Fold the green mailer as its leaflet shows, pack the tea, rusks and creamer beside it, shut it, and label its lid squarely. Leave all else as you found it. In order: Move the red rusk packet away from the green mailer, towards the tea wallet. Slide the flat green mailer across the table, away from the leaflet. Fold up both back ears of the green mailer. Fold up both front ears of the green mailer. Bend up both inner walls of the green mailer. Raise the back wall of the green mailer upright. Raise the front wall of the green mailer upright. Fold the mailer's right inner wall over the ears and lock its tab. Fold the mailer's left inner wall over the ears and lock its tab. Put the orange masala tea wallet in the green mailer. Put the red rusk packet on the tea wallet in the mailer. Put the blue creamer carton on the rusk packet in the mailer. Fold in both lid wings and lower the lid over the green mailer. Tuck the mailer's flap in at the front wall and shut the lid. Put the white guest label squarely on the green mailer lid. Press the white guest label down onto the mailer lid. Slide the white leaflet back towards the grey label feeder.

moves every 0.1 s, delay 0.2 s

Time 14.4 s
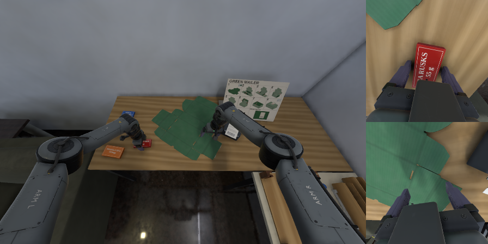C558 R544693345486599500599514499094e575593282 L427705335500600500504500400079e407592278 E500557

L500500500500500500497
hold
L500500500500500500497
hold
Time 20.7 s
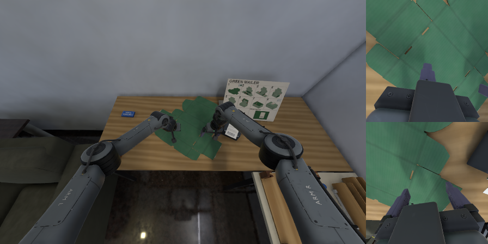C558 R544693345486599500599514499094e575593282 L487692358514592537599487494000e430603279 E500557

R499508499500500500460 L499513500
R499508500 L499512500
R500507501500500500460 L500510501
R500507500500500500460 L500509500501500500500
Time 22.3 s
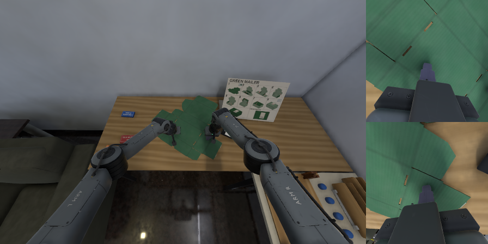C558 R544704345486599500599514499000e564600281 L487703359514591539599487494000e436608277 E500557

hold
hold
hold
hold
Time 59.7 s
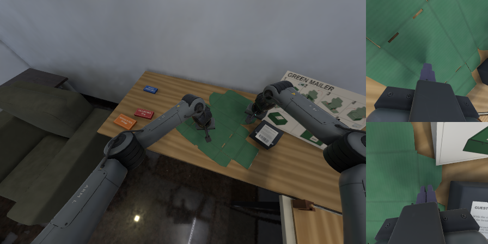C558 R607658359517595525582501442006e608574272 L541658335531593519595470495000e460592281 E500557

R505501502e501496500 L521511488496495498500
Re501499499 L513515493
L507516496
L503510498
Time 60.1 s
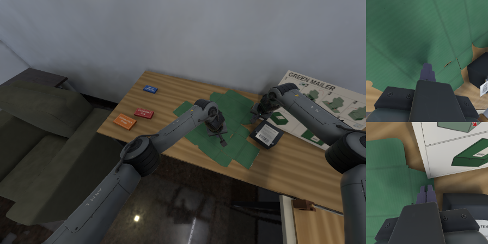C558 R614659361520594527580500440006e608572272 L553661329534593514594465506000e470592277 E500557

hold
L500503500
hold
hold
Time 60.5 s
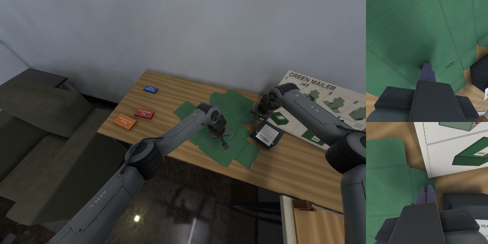C558 R614659361520594527580500440006e608573272 L554664328534593514594465506000e470593276 E500557

hold
hold
hold
hold
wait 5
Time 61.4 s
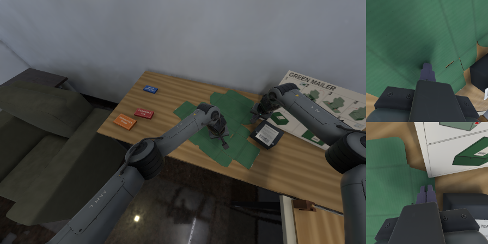C558 R614659361520594527580500440006e608573272 L554664328534593514594465506000e470593276 E500557

hold
hold
hold
hold
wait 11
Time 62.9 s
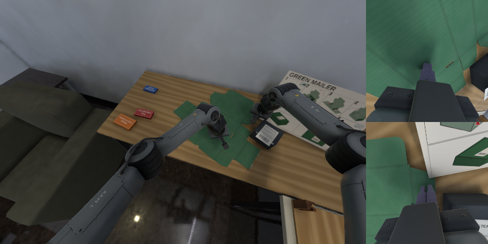C558 R614659360520594527580500440006e608573272 L554664328534593514594465506000e470593276 E500557

hold
hold
hold
hold
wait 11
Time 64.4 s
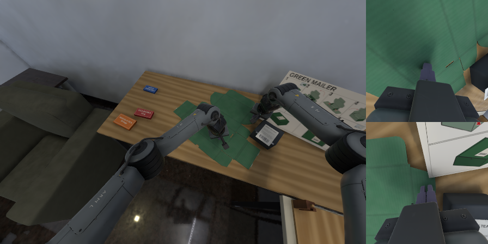C558 R614659360520594527580500440006e608573272 L554664328534593514594465506000e470593276 E500557

hold
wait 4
L499506499
L499510500
L499510499
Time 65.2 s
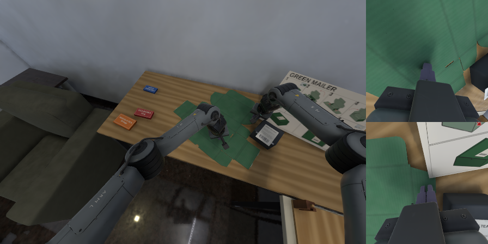C558 R614659361520594527580500440006e608573272 L554664328534593514594465506000e470594276 E500557

L499509499500499500500
hold
L499509499
hold
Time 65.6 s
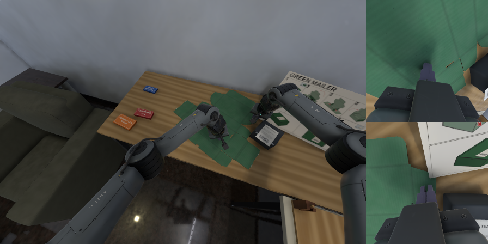C558 R614659361520594527580500440006e608573272 L554664328534593514593464507000e470594276 E500557

hold
hold
hold
hold
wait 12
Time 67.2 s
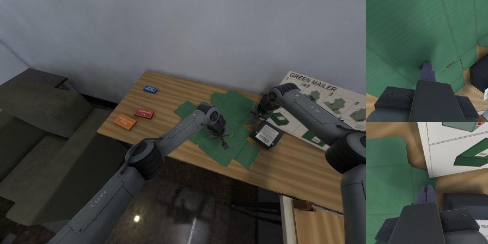C558 R614659361520594527580500440006e608573272 L554664328535593514593464507000e470594276 E500557

hold
hold
hold
hold
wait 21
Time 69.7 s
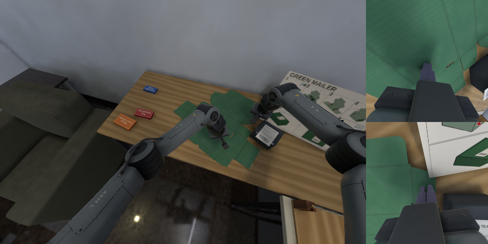C558 R614659361520594527580500440006e608573272 L555664328535593514593464507000e470594276 E500557

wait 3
R501501498500501500500
R507505497 L498510498
R513508497499502500500
R514508498499502500500
R512506500500502500500 L498511498
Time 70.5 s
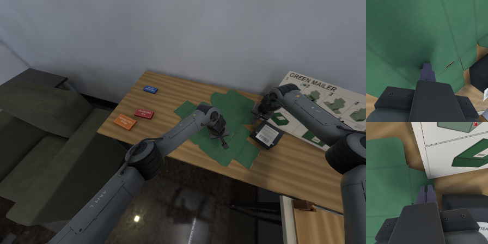C558 R617660360521594526579500438006e608574272 L554664328535593514593464507000e470594276 E500557

R510505502
R508503504 L498512498
R507501504
R507501503
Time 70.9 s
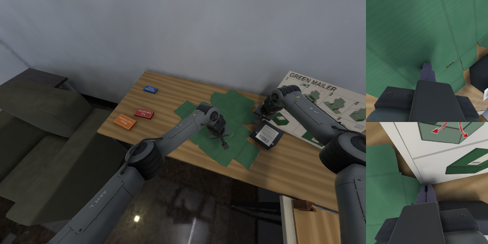C558 R621662362521594526578500437006e606575273 L555664328535593514593464507000e470594276 E500557

R507503502
hold
hold
hold
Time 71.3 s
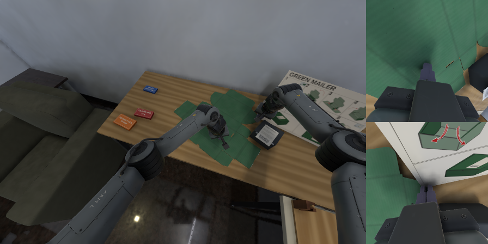C558 R622661363520594526578500437006e604575274 L555665329535592515593463507000e470594276 E500557

hold
R504507498
R505507499
hold
hold
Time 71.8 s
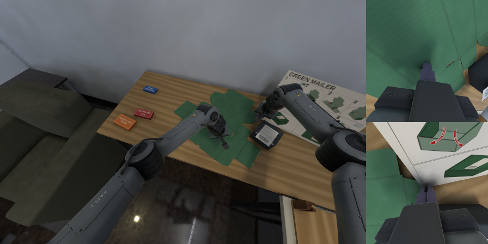C557 R622660363520594526578501437006e604575274 L555665329536592515593463507000e470594276 E500557

hold
hold
R505508498
R506508499
hold
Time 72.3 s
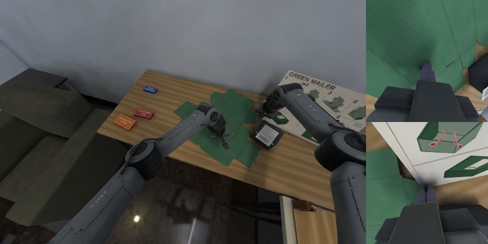C557 R623660364520594526578501438006e604575274 L555664329536592515593463507000e470594276 E500557

R506508499499501499500
hold
hold
R507509499
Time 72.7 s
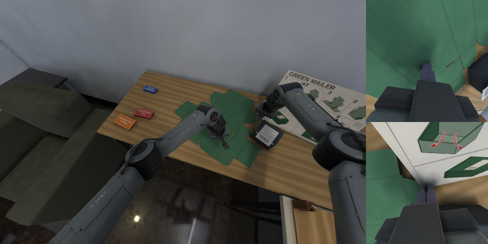C558 R623660364520595526578500438006e603575275 L556664329536592515593463507000e470594276 E500557

R508509500
hold
hold
R508508500
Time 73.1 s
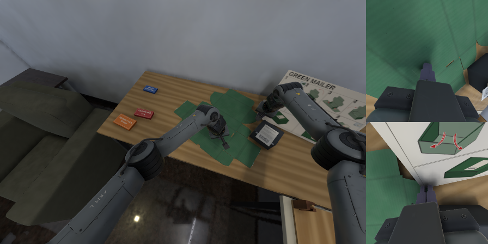C558 R623660364520595526578501438006e602575275 L556664329536592515592462507000e470594276 E500557

R508506501
R508505501
R508505501
R508505501
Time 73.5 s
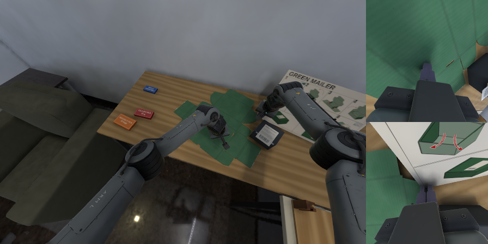C558 R623660364519595525578500438007e601575276 L556664329536592515592462507000e470594276 E500557

R508505501
hold
R508505501
hold
hold
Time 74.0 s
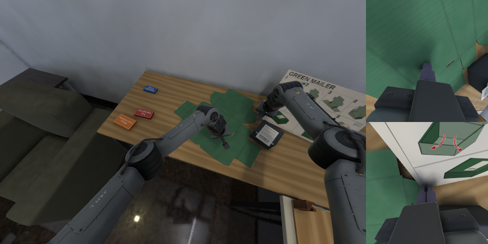C558 R623660364519595525578500438007e600575276 L556664329536592516592462507000e470595276 E500557

hold
hold
hold
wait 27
L491513495
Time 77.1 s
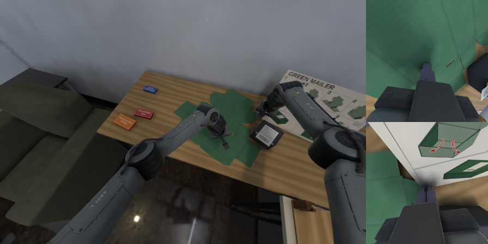C557 R623659365520595525578500438007e600575276 L556664329537592516592462507000e470595276 E500557

hold
R507507499
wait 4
R508507499
hold
hold
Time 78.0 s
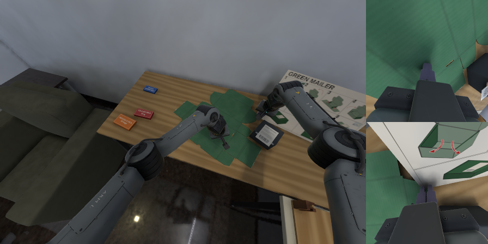C557 R623659365519595525579500438007e600575276 L556664329537592516592462507000e470595276 E500557

hold
L490513495
R508507499
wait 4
R508507499
hold
hold
hold
R509507499
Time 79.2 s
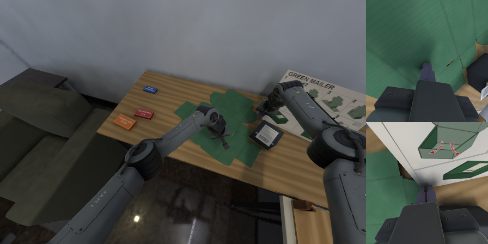C557 R623659365519595525579501438007e600575276 L556664329537592516592462507000e469595276 E500557

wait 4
R509507499
hold
hold
hold
R509507499
hold
hold
R510507499
hold
hold
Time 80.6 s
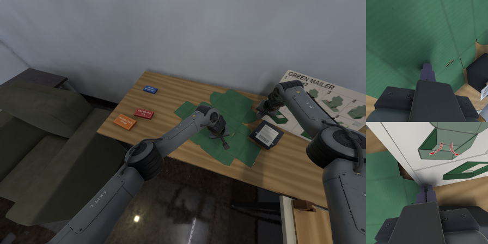C558 R624659365519595525579501438007e599575277 L556664329537591516592461507000e469595276 E500557

hold
hold
R510507499
hold
hold
L490514495
R510507499
hold
hold
hold
R510507499
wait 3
R511507499
hold
hold
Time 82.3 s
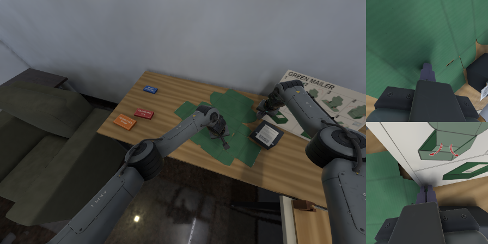C558 R624659365519595525579501438007e599575277 L556664329537591516592461507000e470595276 E500557

hold
hold
hold
hold
R511507499
hold
hold
hold
hold
R511507499
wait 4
R511507499
hold
hold
hold
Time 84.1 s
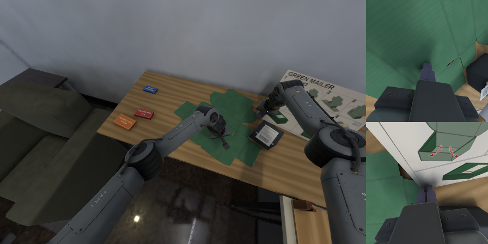C558 R624658366519595525579501438007e598575277 L556664329537591516592461507000e470595276 E500557

hold
R511507499
hold
hold
hold
R512507499
hold
hold
hold
hold
R512506499
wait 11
R512506500
hold
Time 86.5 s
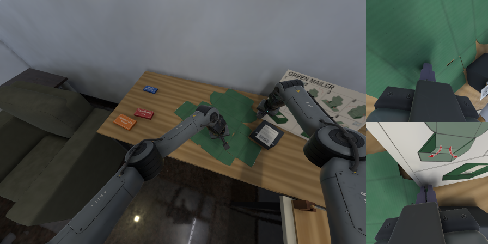C558 R624658366518595525579501439007e598575278 L556664329537591516592461507000e470595276 E500557

hold
hold
hold
hold
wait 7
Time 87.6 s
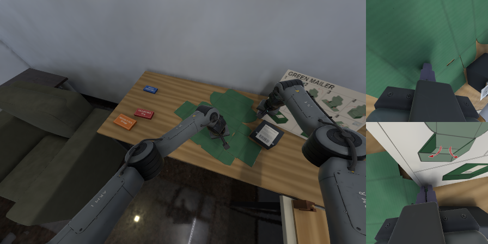C558 R624658366518595525579501439007e597576278 L556664329537591516592461507000e470595276 E500557

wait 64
R512505499
hold
hold
hold
hold
hold
hold
hold
hold
hold
hold
hold
hold
hold
hold
hold
hold
hold
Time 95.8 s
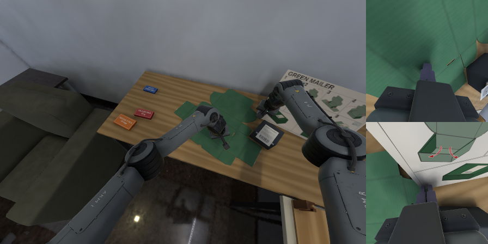C558 R624659366518595525579501439007e597576278 L556664329537591516592461507000e470595276 E500557

hold
hold
hold
hold
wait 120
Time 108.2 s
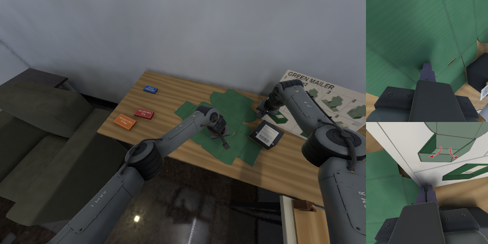C558 R624659366518595525579501439007e597576278 L556664329537591516592461507000e470595276 E500557

hold
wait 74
R508503497 L491512496
R505501495 L493510497
R503499492501501498500 L495508497
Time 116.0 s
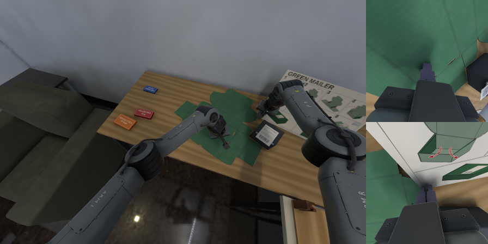C557 R624659366519595525579501438007e598575277 L556664329537592516592462507000e470595276 E500557

R501498490501499499500 L498506498
R504499488501497499500 L502500496500502502500
R512500486501495499500 L506493493500503500500
R520500484501493499500 L516490486501505498500e500498500
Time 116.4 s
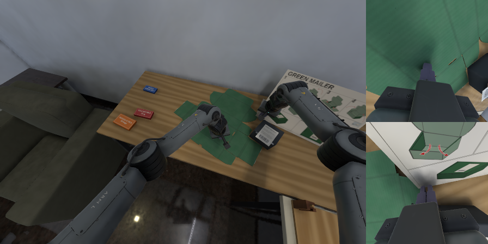C558 R626658362520594527580500440006e608573272 L556664329535593515593464506000e473593275 E500557

R525500483502492499500 L523492481503507496500e500501501
R527500483502491499500 L527496478503509495500
R524500483502492499500 L528501476503510495500
R514501490501495499500 L524506480502508495500
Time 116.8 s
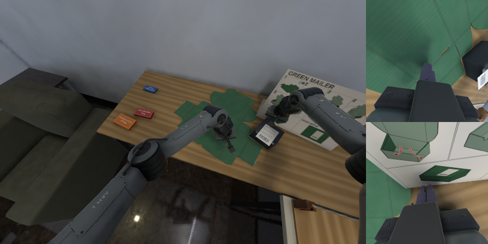C558 R636657355519593531586500450006e620572262 L566660321541590513591459495000e473593275 E500557

L517510486502505496500
R499501501 L508513494
L503514499500501500500
R503501502 L502512499
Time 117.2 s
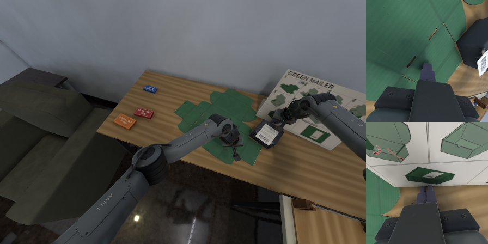C558 R640657352518593533589499454006e624572258 L574664314547587512588455486000e475597273 E500557

R506500504 L502511500500500500500
R505500505
R504500505
hold
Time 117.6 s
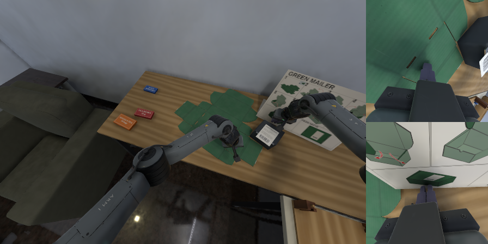C558 R641658354518593533589500454006e622572260 L574664314547587511588454486000e476597273 E500557

hold
R504500501 L501511499
hold
R505501501
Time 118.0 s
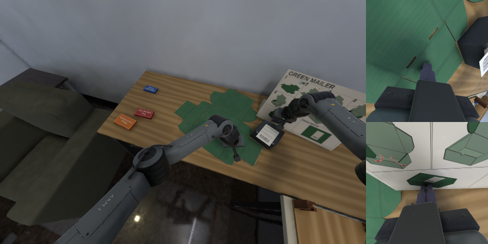C558 R641658354517593533589500454006e621572261 L574664314547587511588454486000e475597273 E500557

L500512499
L500512498
R506502501
L499512498
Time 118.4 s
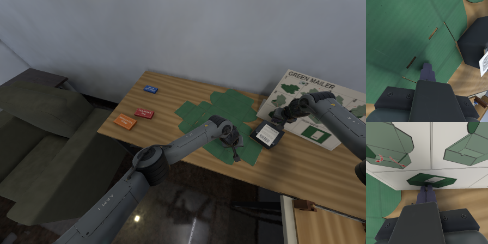C558 R641658354517593533589500454006e621573261 L574664314548587512588454486000e475597273 E500557

hold
R507502501 L498512497
R507503501
L497512497
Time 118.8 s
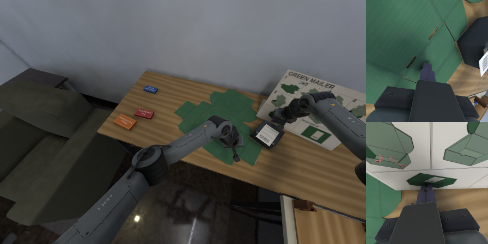C558 R641658354517593533589500454005e621573261 L574664314548587512587453486000e474598273 E500557

hold
R508504501
L496513496
hold
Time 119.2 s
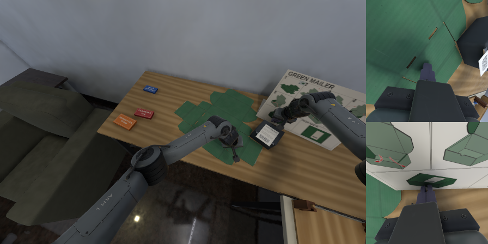C558 R641658354517593533589500454005e621573261 L574664314549587512587453486000e474598273 E500557

hold
R508504501
L495513496
hold
hold
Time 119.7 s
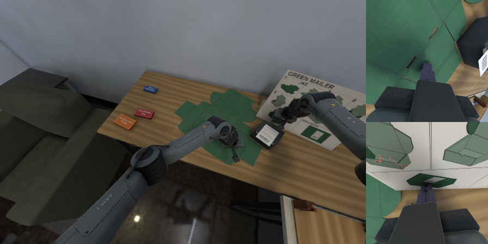C558 R641658354517593533589500454005e621573261 L573664314549586513587453486000e473599273 E500557

R508505501 L494513496
hold
hold
R509505501 L493513496
hold
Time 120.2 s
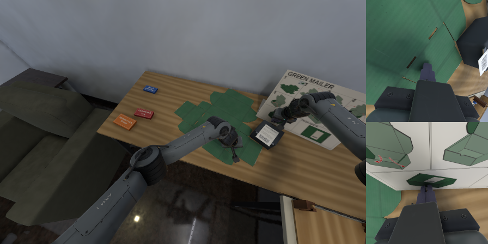C558 R641658354517593533589500454005e621573261 L573664314549586513587452486000e472599273 E500557

L492513496
hold
hold
L491513496
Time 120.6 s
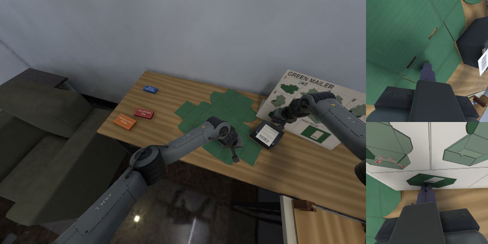C558 R641658354516593533589500455005e621573261 L573664314550586513587452486000e472599273 E500557

hold
hold
hold
hold
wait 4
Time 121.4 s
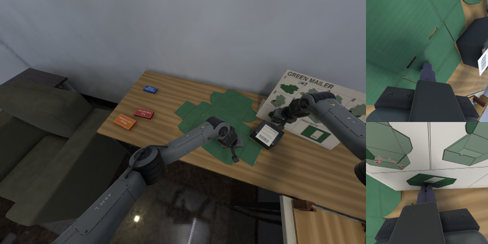C558 R641658355516593533589500455004e621573261 L573664314550586513586452486000e471599273 E500557

R509505501
hold
hold
L490513496
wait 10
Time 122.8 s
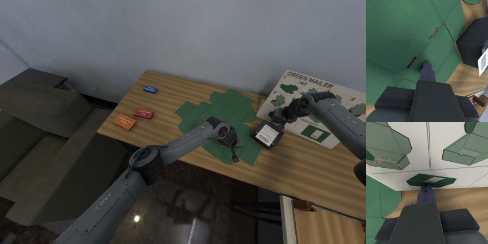C558 R641658355516593533589500455004e621573261 L573664314550585513586451486000e471600274 E500557

hold
hold
hold
R509505500
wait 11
R509505500
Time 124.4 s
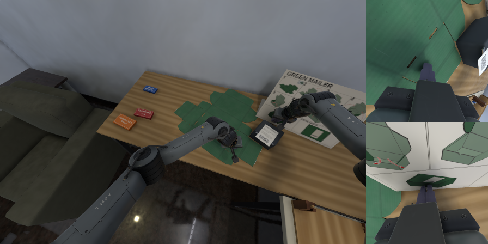C558 R641658355516593533589501455004e621573261 L573664314550585513586451486000e471600273 E500557

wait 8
R508505500
hold
hold
hold
hold
hold
hold
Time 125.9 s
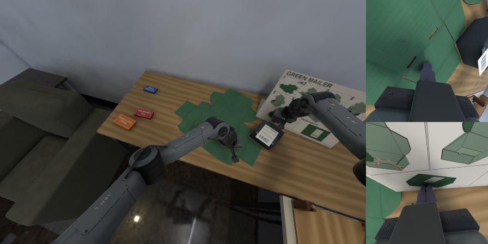C558 R641658355516593533589500455005e620573261 L573664314550585513586451486000e471600274 E500557

R508505500
hold
hold
hold
hold
hold
R508505500
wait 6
R508505500
hold
hold
hold
hold
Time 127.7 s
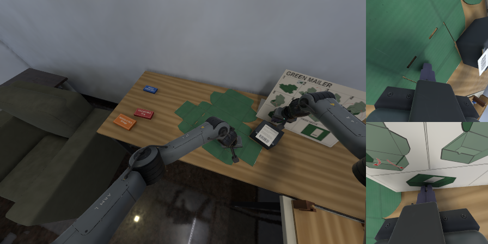C558 R642658355516593533589500455005e620573262 L573664314550585513586451486000e471600274 E500557

hold
hold
R508505500
hold
hold
hold
hold
hold
hold
R508505500
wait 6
R508505500
hold
hold
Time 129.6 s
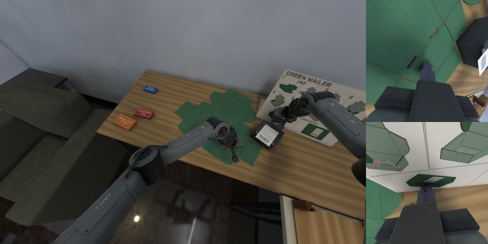C558 R642658356516593533589500455005e620573262 L573664314550585513586451486000e471600274 E500557

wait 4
R508505500
hold
hold
hold
R509506500
hold
hold
R509506501
hold
hold
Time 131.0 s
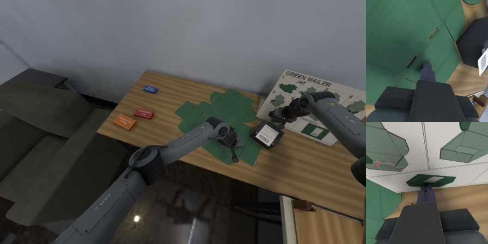C558 R642658356516593533589500455005e620573262 L573664314550585513586451486000e471600274 E500557

hold
hold
hold
R509506501
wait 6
R509506501
